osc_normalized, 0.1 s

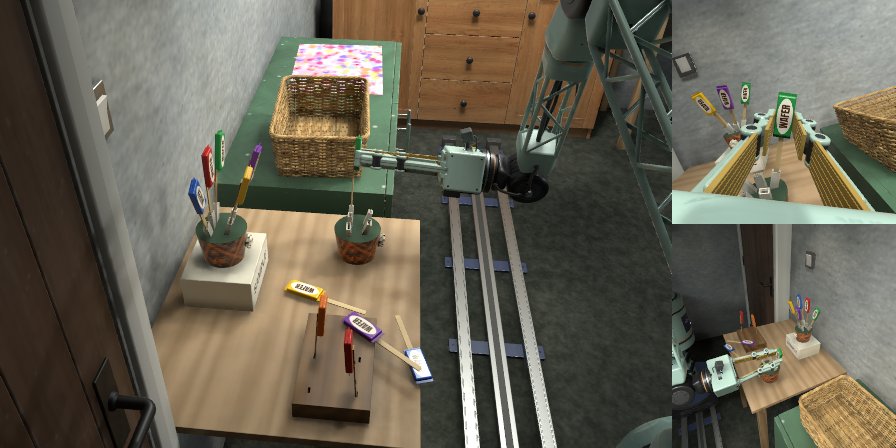R 632 -638 978, 97 22 5, 22 -89 -41, 31. Base. Camera 303 482 1687, 27 -75 -61, -94 -34 1

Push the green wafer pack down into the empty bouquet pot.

[0.000, 0.008, -0.018, 0.000, 0.000, 0.000, 0.66, 0.000, 0.000, 0.000]
